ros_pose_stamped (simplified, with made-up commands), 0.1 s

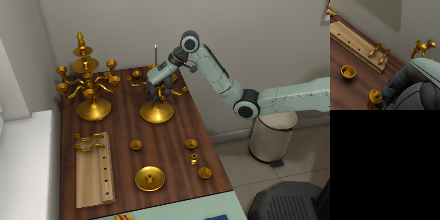R 766 -149 162, -2 2 -100, 97 24 -2, 6, tips 20 41 148, 30 67 150, 9 67 149, -13 52 67. Base. Camera 724 844 1009, 2 -74 -68, -100 -3 0
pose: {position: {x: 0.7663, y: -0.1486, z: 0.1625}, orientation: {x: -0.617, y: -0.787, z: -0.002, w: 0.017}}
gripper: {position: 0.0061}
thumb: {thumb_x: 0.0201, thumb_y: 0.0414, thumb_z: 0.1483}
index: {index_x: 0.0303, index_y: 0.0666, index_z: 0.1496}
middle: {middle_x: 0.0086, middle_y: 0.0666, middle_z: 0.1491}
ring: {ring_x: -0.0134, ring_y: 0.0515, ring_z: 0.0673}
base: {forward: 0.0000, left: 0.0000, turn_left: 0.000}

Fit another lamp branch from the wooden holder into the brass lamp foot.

pose: {position: {x: 0.7664, y: -0.1488, z: 0.1622}, orientation: {x: -0.617, y: -0.787, z: -0.002, w: 0.017}}
gripper: {position: 0.0000}
thumb: {thumb_x: 0.0235, thumb_y: 0.0654, thumb_z: 0.1393}
index: {index_x: 0.0283, index_y: 0.0540, index_z: 0.1446}
middle: {middle_x: 0.0071, middle_y: 0.0560, middle_z: 0.1440}
ring: {ring_x: -0.0134, ring_y: 0.0507, ring_z: 0.0678}
base: {forward: -0.0001, left: 0.0000, turn_left: -0.001}
